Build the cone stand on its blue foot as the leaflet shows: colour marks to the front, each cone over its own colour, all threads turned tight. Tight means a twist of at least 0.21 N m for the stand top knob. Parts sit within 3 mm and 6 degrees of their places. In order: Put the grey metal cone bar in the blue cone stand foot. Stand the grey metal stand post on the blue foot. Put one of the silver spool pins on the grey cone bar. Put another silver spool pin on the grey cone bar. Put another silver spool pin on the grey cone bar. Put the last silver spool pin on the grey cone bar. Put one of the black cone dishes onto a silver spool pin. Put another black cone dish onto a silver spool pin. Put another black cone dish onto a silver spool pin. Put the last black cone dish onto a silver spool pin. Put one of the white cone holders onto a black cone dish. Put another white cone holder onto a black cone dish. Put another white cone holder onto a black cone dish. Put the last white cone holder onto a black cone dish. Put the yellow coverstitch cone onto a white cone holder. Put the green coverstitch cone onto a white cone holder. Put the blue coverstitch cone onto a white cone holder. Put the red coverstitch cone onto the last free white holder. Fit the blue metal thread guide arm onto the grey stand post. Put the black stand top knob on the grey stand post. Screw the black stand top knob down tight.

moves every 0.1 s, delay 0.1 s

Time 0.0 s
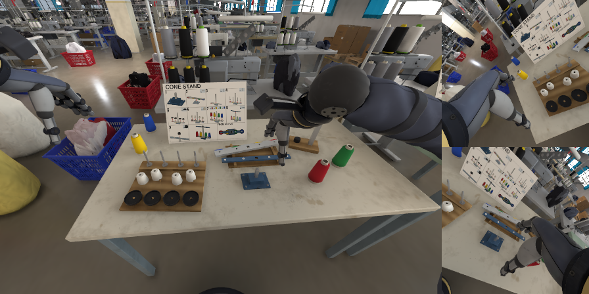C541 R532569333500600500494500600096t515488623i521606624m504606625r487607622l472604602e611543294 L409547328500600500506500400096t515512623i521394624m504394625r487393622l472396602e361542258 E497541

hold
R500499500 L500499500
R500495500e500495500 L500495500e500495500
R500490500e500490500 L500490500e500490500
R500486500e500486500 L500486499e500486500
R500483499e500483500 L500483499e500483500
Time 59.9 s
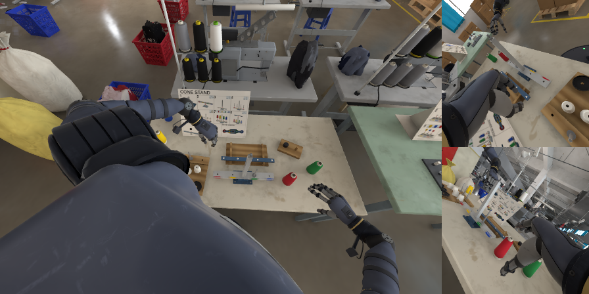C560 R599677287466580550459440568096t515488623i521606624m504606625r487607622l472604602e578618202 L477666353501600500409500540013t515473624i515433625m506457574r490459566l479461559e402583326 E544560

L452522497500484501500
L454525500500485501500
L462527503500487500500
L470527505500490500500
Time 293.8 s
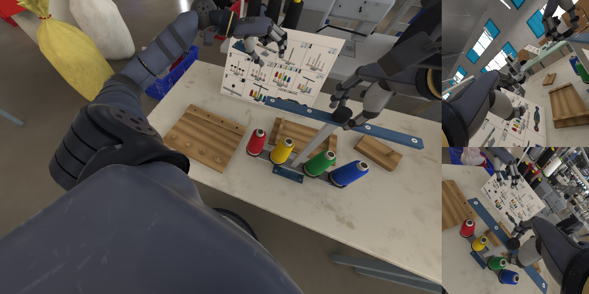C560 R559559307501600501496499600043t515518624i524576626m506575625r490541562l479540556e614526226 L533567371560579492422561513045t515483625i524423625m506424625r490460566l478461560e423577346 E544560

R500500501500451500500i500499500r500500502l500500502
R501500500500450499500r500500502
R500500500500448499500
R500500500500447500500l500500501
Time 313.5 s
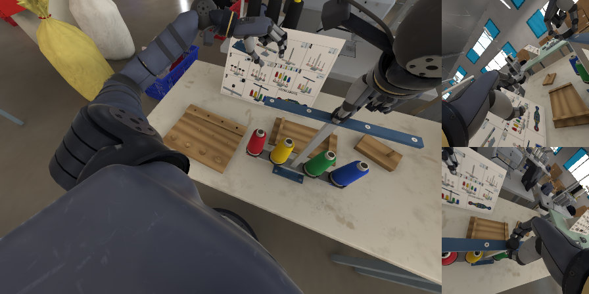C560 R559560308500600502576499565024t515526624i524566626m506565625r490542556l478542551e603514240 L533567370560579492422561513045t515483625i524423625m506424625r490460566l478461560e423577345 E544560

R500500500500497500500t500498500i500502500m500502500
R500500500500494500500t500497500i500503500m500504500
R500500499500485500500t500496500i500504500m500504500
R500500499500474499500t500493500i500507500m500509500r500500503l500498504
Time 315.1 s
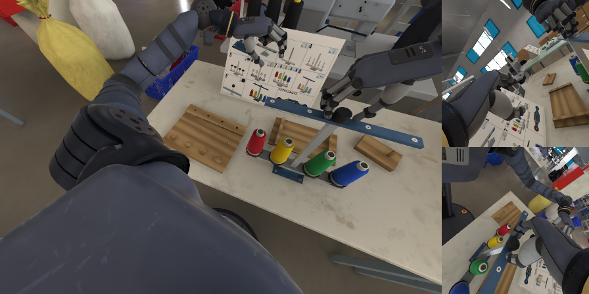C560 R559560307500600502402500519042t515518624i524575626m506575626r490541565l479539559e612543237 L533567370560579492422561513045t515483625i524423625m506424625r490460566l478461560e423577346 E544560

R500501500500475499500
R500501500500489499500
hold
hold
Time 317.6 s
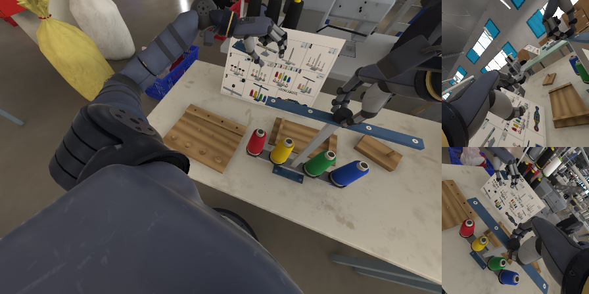C560 R559560307500600501515499599024t515526624i524565626m506565625r491541558l479540552e614527226 L533567370560579492422561513045t515483625i524423625m506424625r490460566l478461560e423577346 E544560

R500500500501549501500e475473531
R500499500500540500500
R500499500500526500500t502514497r500501499l500501499
R500499500500511500500
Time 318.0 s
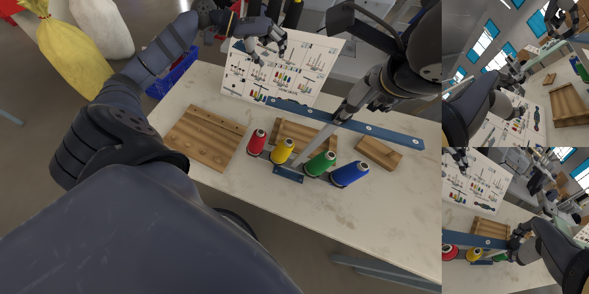C560 R559560307500600502573498569024t515526624i524565626m506565625r490541557l478541552e606516238 L533567370560579492422561513045t515483625i524423625m506424625r490460566l478461560e424577345 E544560

hold
hold
hold
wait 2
R499499499
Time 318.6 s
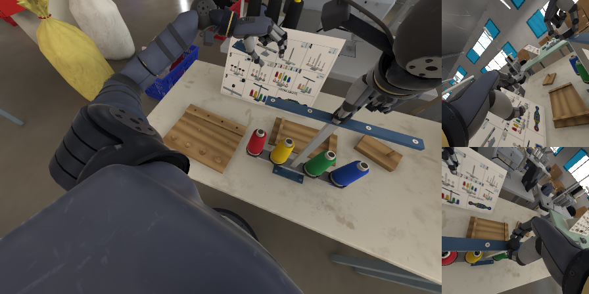C560 R559560308500600502576498565024t515525624i524565626m506565625r490542556l478542551e604515240 L533567370560579492422561513045t515483625i524423625m506424625r490460566l478461560e423577345 E544560

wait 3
Rt501507499i500496499m500496499
R500499500500498500500t500499500i500499500m500499500
R500499500500497500500t500499500i500502500m500502500
R500499500500494500500t500498500i500503500m500503500
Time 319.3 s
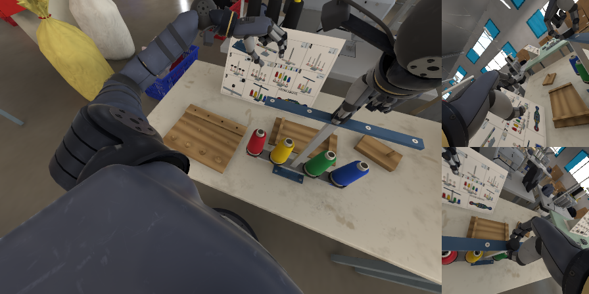C560 R559560308500600502575498567026t515524625i524565626m506565626r490542556l478542551e604515240 L533567370560579492422561513045t515483625i524423625m506424625r490460566l478461560e423577345 E544560

R500500500500485500500t500497500i500504500m500504500
R500500499500474500500t500493500i500510500m500508500r500499502l500499501
R500500499500461500500t500495500i500508500r500497503l501497503
R501500499500451499500r500499506l501498505e522524469
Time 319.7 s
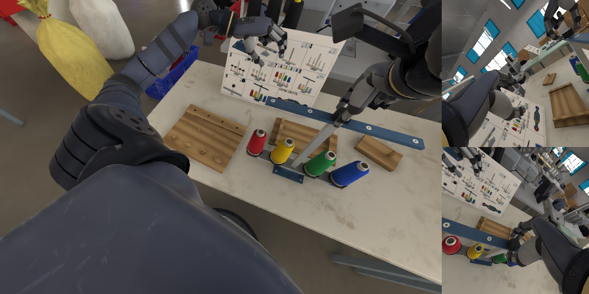C560 R559560308500600502551499586038t515519625i524573626m506572626r490541557l478541551e608518235 L533567370560579492422561513045t515483625i524423625m506424625r490460566l478461560e423577345 E544560

R501500499500449499500r500499504l500499503
R500500500500450500500r500500504l500500502
R500500501500451500500l500500502
R501500500500452500500r500500502
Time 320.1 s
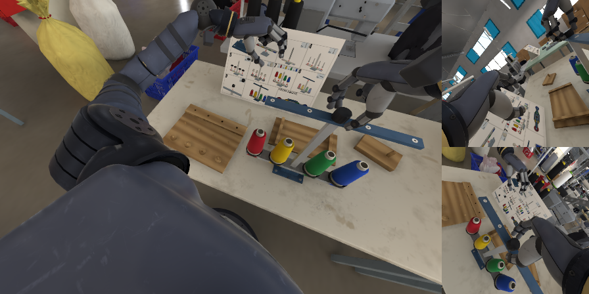C560 R559560308501600501469499595043t515518624i524576626m506575626r490540563l478539556e616532224 L533567370560579492422561513045t515483625i524423625m506424625r490460566l478461560e423577346 E544560

R500500500500451500500t500501500r500500502
R500500500501449499500r500500502l500500502
R500500500500448499500r500500502
R500500501500447499500e484507535
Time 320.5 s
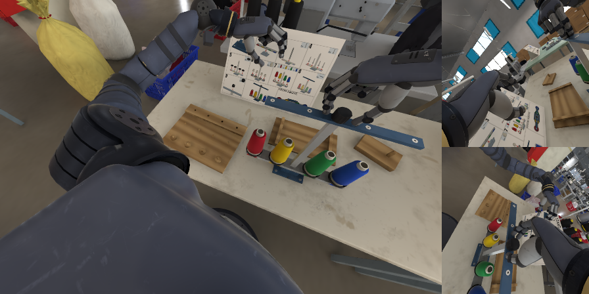C560 R559559307501600502417499556042t515518624i524576626m506575626r490540565l478539558e615540229 L533567370560579492422561513045t515483625i524423625m506424625r490460566l478461560e423577346 E544560

R500500501500452499500l501500501
R500500500500461499500
R499500499500475499500
R500500499500489499500
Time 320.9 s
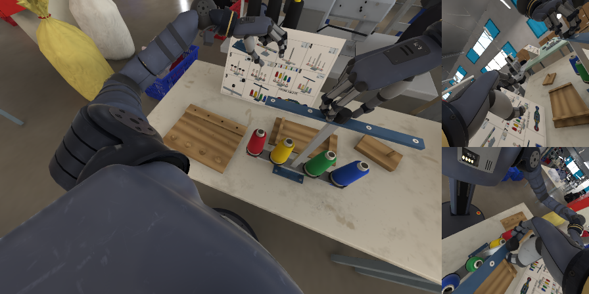C560 R559559307500600502400500494042t515518624i524576626m506575626r490540566l479539559e608542243 L533567370560579492422561513045t515483625i524423625m506424625r490460566l478461560e423577345 E544560

hold
hold
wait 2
Rt500504500i500494500m500495500
R500500500500501500500t500505500i500493500m500494500
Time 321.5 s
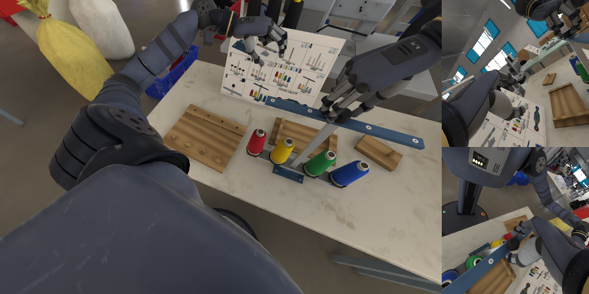C560 R559559307500600502401501489042t515518624i524576626m506575626r490540566l479539559e607542246 L533567370560579492422561513045t515483625i524423625m506424625r490460566l478461560e423577346 E544560

Rt500505500i500493500m500494500
R500500500500501500500t500505500i500492499m500494499
R500500500500502500500t500504500i500492500m500494500
Rt500505500i500493500m500494500
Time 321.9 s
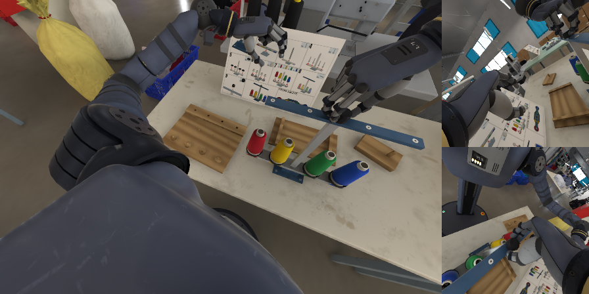C560 R559560308500600502400501490029t515524625i524568626m506568626r490540566l479539559e607542245 L533567370560579492422561513045t515483625i524423625m506424625r490460566l478461560e423577346 E544560

R500500500500501500500t500501500i500498500m500499500
R500500500500503500500t501507498i499497498m500498498
R501500500500513500500t501513497i499495498m500496498r500500497l500500498
R501500499500526501500t502517495i498493497m500494497e513499479
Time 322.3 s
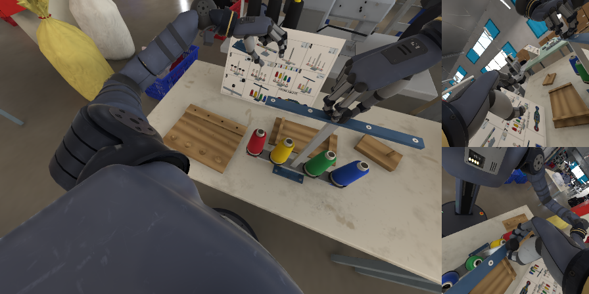C560 R559559308500600502400501493026t515524625i524564626m506565626r490540566l479539559e607542245 L533567370560579492422561513045t515483625i524423625m506424625r490460566l478461560e423577346 E544560

R500500499500539501500i498492498r500500497l501500497
R500500499500549501500t503515497i498491498m500493498r500500497
R500499499501552501500r500500497l501501498e516487463
R500499500501552501500r500500497l500500498
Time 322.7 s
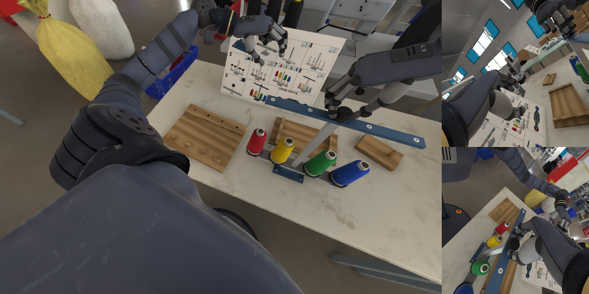C560 R559559308501600501412500547023t514526624i524565626m506565625r490540562l479539556e614540233 L533566370560579492422561513045t515483625i524423625m506424625r490460566l478461560e423577346 E544560

R500500500501551501500r500500497l500500498
R499500500501550501500
R499500500500549501500i499491497m499493497r500501497l500501498e494470500
R500500500500549501500
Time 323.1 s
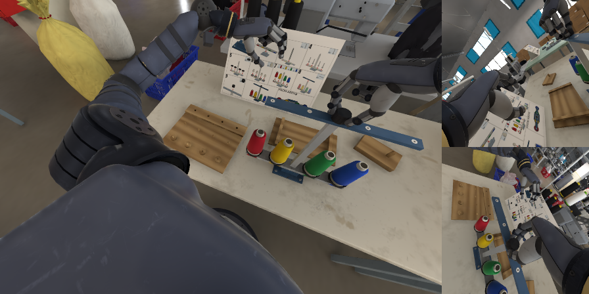C560 R559560308501600502469498595023t514526624i524564626m507565625r490540559l479539554e616532224 L533567370560579492422561513045t515483625i524423625m506424625r490460566l478461560e423577346 E544560

R499500500500551501500
R499500500500553501500r499501499l500501499
R500500500500549500500e475471530
R500500500500539500500
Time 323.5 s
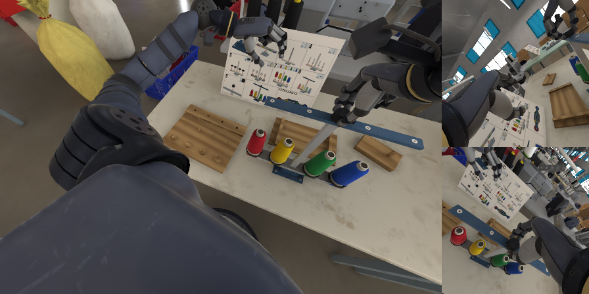C560 R559560308499600502544499590023t514526624i524564626m506565625r490541557l479541552e610519231 L533567370560579492422561513045t515483625i524423625m506424625r490460566l478461560e423577346 E544560

R499499500500526500500t504515496r500502499l500501499
hold
hold
hold
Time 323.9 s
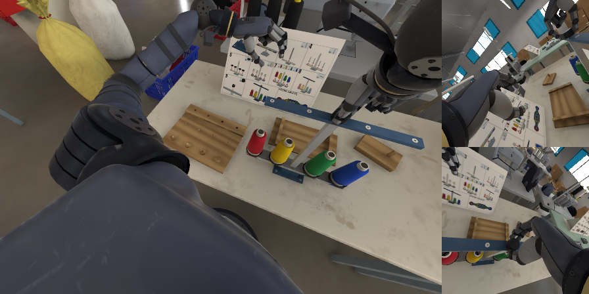C560 R559560308500600502576499565023t514526624i524564626m506565625r490542556l478542551e603513239 L533567370560579492422561513045t515483625i524423625m506424625r490460566l478461560e423577345 E544560

hold
Rt502507499i499495499m500497499
R500500500500499500500t499500500i500499500m500499500
R500500500500497500500t500498500i500502500m500502500
R500500499500494500500t500498500i500503500m500503500
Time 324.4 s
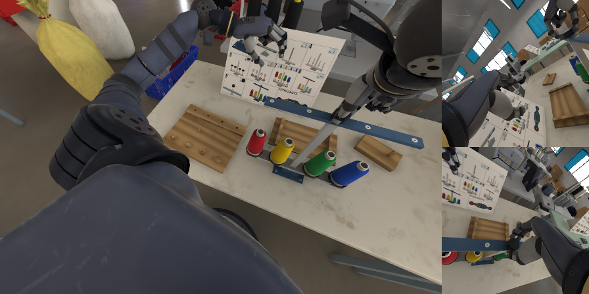C560 R559560308500600502575499566024t514525625i525565626m506565625r490543556l478542551e603513239 L533567370560579492422561513045t515483625i524423625m506424625r490460566l478461560e423577345 E544560

R500500499500485499500t500497500i500504500m500504500
R500500500500474499500t500493500i500509500m500508500r500499502l500499501
R500500500500461500500t501494500m500507500r500497503l501498505
R501500499500452500500t501496500r500498506l500499503e523525469
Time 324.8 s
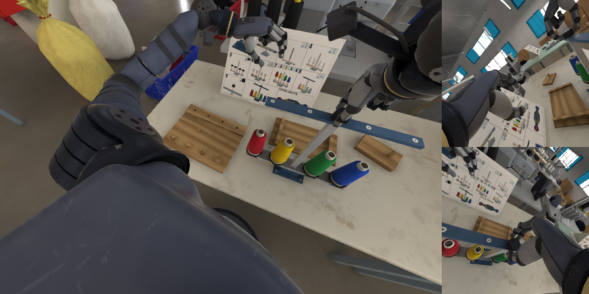C560 R559560308501600502558498582033t514521625i525570626m506570625r490543556l478542551e607516235 L533567370560579492422561513045t515483625i524423625m506424625r490460566l478461560e424577345 E544560

R502500499500450499500t501499500i499502500l501498506
R500500499500451499500r500500503
R500500500500451500500m501501500r500500502
R500500501500451500500r500500502l500500502
